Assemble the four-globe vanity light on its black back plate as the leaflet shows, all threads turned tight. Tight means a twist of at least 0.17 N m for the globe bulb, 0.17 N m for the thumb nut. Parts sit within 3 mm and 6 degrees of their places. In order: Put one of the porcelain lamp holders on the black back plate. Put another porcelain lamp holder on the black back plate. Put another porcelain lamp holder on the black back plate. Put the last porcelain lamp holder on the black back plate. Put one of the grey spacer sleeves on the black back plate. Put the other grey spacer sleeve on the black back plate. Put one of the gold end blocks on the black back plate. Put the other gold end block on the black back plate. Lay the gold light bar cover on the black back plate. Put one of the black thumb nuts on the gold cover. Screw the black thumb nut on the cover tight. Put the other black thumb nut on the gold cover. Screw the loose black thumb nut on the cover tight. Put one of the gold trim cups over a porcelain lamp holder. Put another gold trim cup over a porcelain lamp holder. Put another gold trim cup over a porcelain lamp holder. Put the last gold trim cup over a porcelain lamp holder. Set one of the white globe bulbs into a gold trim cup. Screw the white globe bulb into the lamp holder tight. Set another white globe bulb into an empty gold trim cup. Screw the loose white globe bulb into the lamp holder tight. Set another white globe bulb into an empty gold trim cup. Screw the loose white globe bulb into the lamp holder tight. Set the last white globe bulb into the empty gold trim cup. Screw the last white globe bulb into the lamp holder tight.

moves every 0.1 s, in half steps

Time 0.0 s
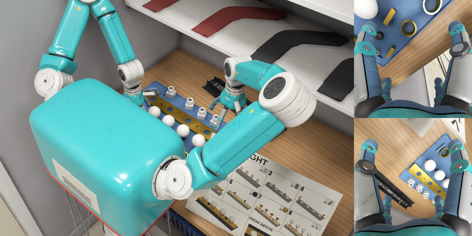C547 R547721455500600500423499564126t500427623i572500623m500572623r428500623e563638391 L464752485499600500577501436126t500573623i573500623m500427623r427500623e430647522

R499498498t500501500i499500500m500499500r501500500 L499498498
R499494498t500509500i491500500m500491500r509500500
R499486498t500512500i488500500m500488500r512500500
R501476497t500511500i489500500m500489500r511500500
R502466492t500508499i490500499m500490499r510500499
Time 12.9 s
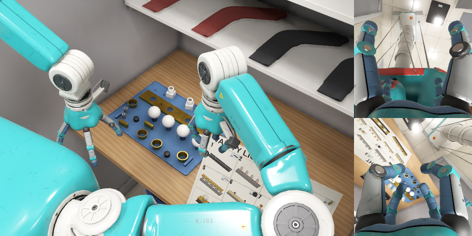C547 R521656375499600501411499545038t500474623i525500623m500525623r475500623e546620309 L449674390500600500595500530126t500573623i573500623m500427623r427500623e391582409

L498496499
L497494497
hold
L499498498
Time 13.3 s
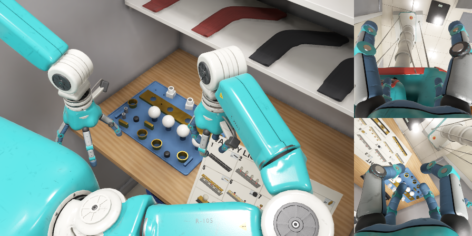C547 R521656375499600501411499545038t500474623i525500623m500525623r475500623e546620309 L449674390500600500595500530126t500573623i573500623m500427623r427500623e391582409

hold
hold
R498500501
R493506504499498504500
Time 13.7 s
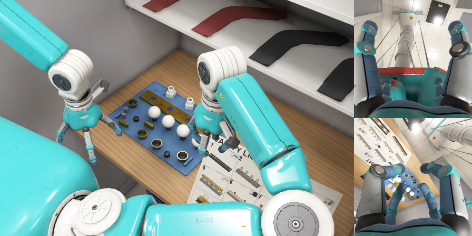C547 R521657375499600501411499545038t500474623i525500623m500525623r475500623e546620309 L449674390500600500595500530126t500573623i573500623m500427623r427500623e391582409

R482516511499496513500
R470526519500494521500
R458538527498494530500
R447548532498494538500
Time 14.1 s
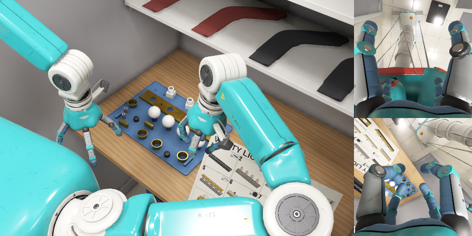C547 R513664380481598499410483541038t500474623i525500623m500525623r475500623e547622313 L449674390500600500595500530126t500573623i573500623m500427623r427500623e391582409

R438554537501496546500
R428558539500500552500e510530537
R421560543499504556500e511534538
R418560546500512558500e512546540
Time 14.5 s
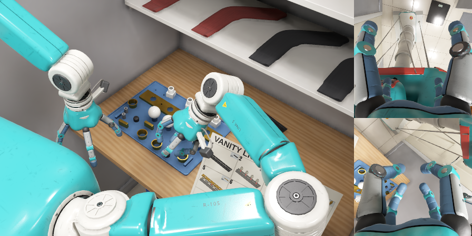C547 R496677389444583499425450542038t500474623i525500623m500525623r475500623e549629321 L449674390500600500595500530126t500573623i573500623m500427623r427500623e391582409

R421562550499522561500e510556541
R426568554497530561500e509562537
R433574557496538557500e505574538
R442584558490546551500e504582530
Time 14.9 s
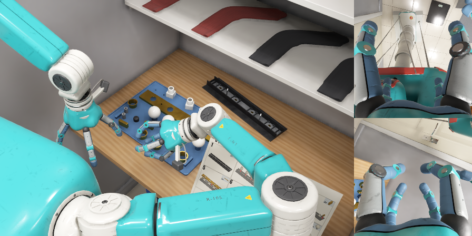C547 R480691402415551514465427558038t500474623i525500623m500525623r475500623e551643329 L449674390500600500595500530126t500573623i573500623m500427623r427500623e391582409

R453598553484554544500e499584525
R465612545479558535500e494588516
R474628532474560526500e489592512
R479640514469558515500e485590504
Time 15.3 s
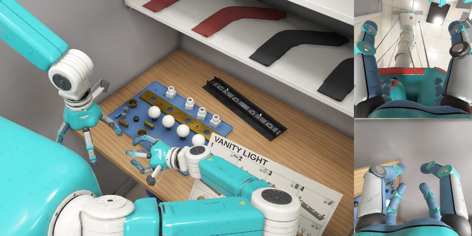C547 R473717412417536543512436576038t500474623i525500623m500525623r475500623e550662334 L449674390500600500595500530126t500573623i573500623m500427623r427500623e391582409

R482654495462556507500e480590497
R484652473461550501500e477582494
R482652451457542496500
R479644435455534490500
